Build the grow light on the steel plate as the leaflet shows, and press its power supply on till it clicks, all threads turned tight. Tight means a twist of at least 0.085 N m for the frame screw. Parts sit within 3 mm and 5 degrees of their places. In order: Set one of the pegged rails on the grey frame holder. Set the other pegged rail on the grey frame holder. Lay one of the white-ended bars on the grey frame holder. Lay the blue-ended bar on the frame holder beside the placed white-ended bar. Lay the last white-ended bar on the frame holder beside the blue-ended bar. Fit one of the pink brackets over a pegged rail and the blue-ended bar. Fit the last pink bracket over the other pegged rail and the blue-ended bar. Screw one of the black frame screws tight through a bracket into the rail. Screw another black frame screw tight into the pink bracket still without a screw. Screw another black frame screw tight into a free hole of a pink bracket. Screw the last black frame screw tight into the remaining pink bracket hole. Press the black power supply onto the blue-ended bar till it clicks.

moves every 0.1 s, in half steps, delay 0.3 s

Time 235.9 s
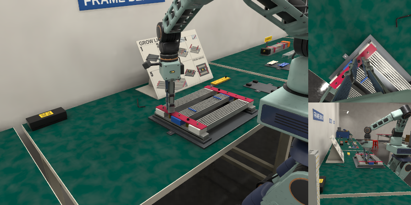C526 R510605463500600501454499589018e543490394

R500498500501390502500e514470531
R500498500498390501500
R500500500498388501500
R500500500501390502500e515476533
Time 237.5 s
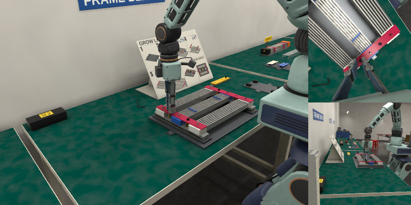C526 R510606463500600500524500403018e553472421

hold
hold
R499502503500524500500
R499502503500562500500
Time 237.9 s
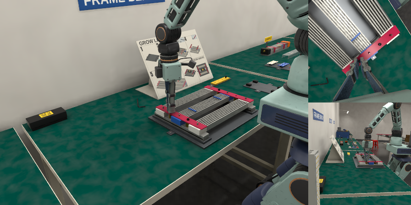C526 R510606462501600500525500403008e553472421

R499502503502588499500
R499502503501598497500e481520462
R499504503501600497500
R499504503501602497500
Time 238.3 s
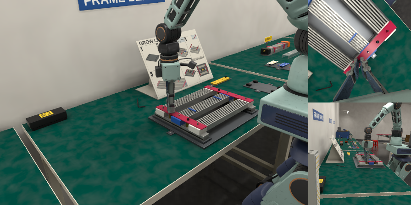C526 R510606462500600499496499400008e552473418

R499504503502602499500
R499504503502602499500e483524461
R499504503501602497500
R499504503501600497500
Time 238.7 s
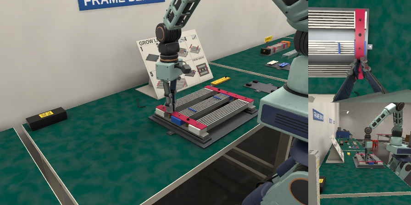C526 R510606462500600499424499435008e549477411

R499504503501580497500
R499506503502542499500
hold
hold
